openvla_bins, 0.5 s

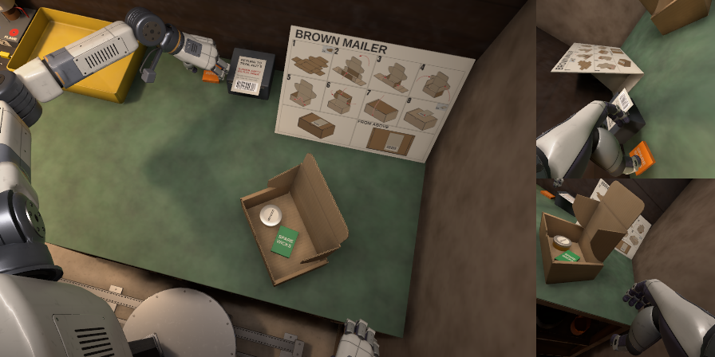R 153 341 802, 7 18 98, 48 -87 12, 60, tips 15 9 124, 21 84 125, 4 84 125, -13 85 122, -28 87 109. L -163 -287 1042, 4 7 100, -98 -18 5, 59, tips 15 -10 124, 24 -84 126, 6 -84 126, -10 -40 66, -22 -39 59. Base. Camera 1871, 1 -33 -94

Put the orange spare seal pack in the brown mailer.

128 128 128 128 128 128 160 128 128 128 128 128 128 128 128 128 128 128 128 128 128 128 119 82 148 123 124 120 157 128 128 128 128 128 128 128 128 128 128 128 128 128 128 128 128 128 128
